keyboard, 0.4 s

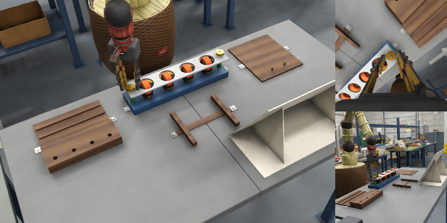R -175 879 950, 0 100 -1, -97 0 24, 38. Camera 992, -4 73 68, 100 5 0

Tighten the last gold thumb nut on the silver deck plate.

> x21
